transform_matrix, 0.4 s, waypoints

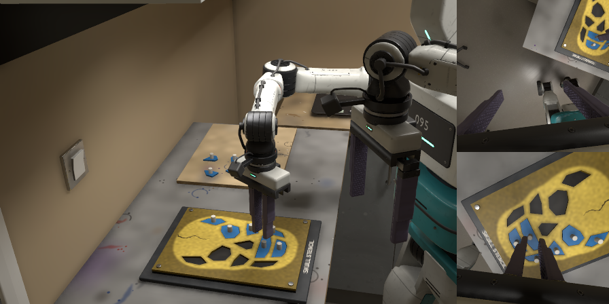R 479 -69 67, 1 1 -100, 47 -88 0, 23. L 374 234 289, 0 0 -100, 0 -100 0, 128. Base. Camera 754 873 779, -19 -87 -46, -97 24 -6
right matrix: 0.885 0.466 0.011 0.479 0.466 -0.885 0.008 -0.069 0.013 -0.001 -1.000 0.067; gripper: 0.023
left matrix: 1.000 0.002 0.000 0.374 0.002 -1.000 -0.002 0.234 0.000 0.002 -1.000 0.289; gripper: 0.128
base: 0.000 0.000 0.000

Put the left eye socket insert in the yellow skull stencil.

right matrix: 0.813 0.582 0.002 0.441 0.582 -0.813 0.001 -0.206 0.003 0.000 -1.000 0.070; gripper: 0.034
left matrix: 1.000 0.002 0.000 0.374 0.002 -1.000 -0.001 0.234 0.000 0.001 -1.000 0.289
